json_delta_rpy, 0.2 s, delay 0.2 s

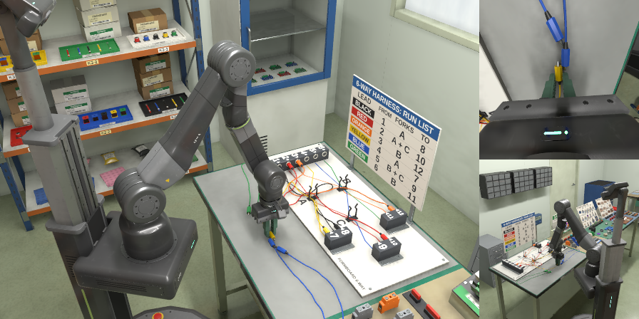R 390 197 16, -1 0 -100, -80 -59 1, 13. Base. Camera 559 -887 1054, -19 80 -56, 98 21 -4

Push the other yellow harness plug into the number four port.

{"arm": {"position": {"x": -1.6, "y": 2.2, "z": 7.1}, "rotation": {"roll": -0.1, "pitch": 0.1, "yaw": -1.0}, "grip": 0.00}}
